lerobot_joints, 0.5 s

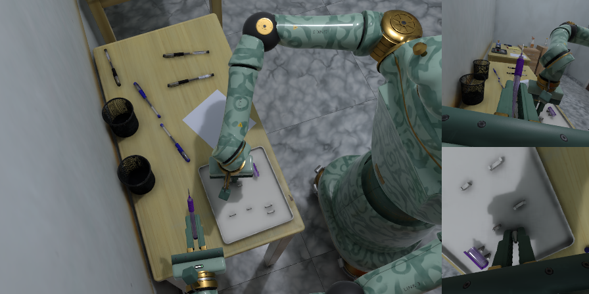R joints 114 20 -113 89 -108 83 -35, 567 -91 17, 1 -1 -100, 98 -22 1, 10. L joints 87 14 -47 36 -76 99 -118, 689 43 200, -9 -99 -6, -99 9 -5, 10. Torso joints 171. Base. Camera 654 273 1160, -7 -37 -92, -97 25 -3
{"right_j1.pos": 113.6, "right_j2.pos": 20.3, "right_j3.pos": -112.7, "right_j4.pos": 88.6, "right_j5.pos": -107.7, "right_j6.pos": 83.1, "right_j7.pos": -35.3, "right_grip.pos": 9, "left_j1.pos": 87.3, "left_j2.pos": 13.6, "left_j3.pos": -47.1, "left_j4.pos": 35.8, "left_j5.pos": -76.5, "left_j6.pos": 99.1, "left_j7.pos": -118.2, "left_grip.pos": 9, "t1.pos": 171.1, "forward.pos": 0.0, "left.pos": 0.0, "turn_left.pos": 0.0}

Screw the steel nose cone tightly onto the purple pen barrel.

{"right_j1.pos": 117.2, "right_j2.pos": 21.8, "right_j3.pos": -110.9, "right_j4.pos": 89.1, "right_j5.pos": -104.8, "right_j6.pos": 85.0, "right_j7.pos": -41.9, "right_grip.pos": 0, "left_j1.pos": 87.3, "left_j2.pos": 13.6, "left_j3.pos": -47.1, "left_j4.pos": 35.8, "left_j5.pos": -76.5, "left_j6.pos": 99.0, "left_j7.pos": -118.2, "left_grip.pos": 0, "t1.pos": 171.1, "forward.pos": 0.0, "left.pos": 0.0, "turn_left.pos": 0.0}
